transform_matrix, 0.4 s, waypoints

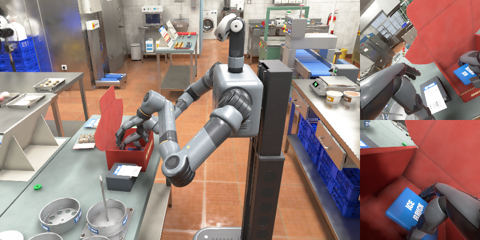R 550 -155 25, 1 0 -100, 100 -8 1, 88, tips 17 -7 123, 28 98 125, 6 97 125, -17 97 121. L 492 47 226, 0 0 -100, -100 0 0, 96, tips 17 13 122, 29 -106 123, 6 -107 125, -18 -107 121. Base. Camera 252 1158 852, 2 -90 -43, -100 -2 -2
right matrix: 0.079 0.997 0.006 0.550 0.997 -0.079 0.004 -0.155 0.004 0.006 -1.000 0.025; gripper: 0.088; thumb: 0.017 -0.007 0.123; index: 0.028 0.098 0.125; middle: 0.006 0.097 0.125; ring: -0.017 0.097 0.121
left matrix: 0.000 -1.000 -0.001 0.492 -1.000 0.000 0.000 0.047 0.000 0.001 -1.000 0.226; gripper: 0.096; thumb: 0.017 0.013 0.122; index: 0.029 -0.106 0.123; middle: 0.006 -0.107 0.125; ring: -0.018 -0.107 0.121
base: 0.000 0.000 0.000

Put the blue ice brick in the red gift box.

right matrix: 0.079 0.997 0.007 0.550 0.997 -0.079 0.003 -0.155 0.004 0.006 -1.000 0.025; gripper: 0.096; thumb: 0.016 -0.012 0.122; index: 0.028 0.104 0.124; middle: 0.006 0.105 0.125; ring: -0.018 0.106 0.121
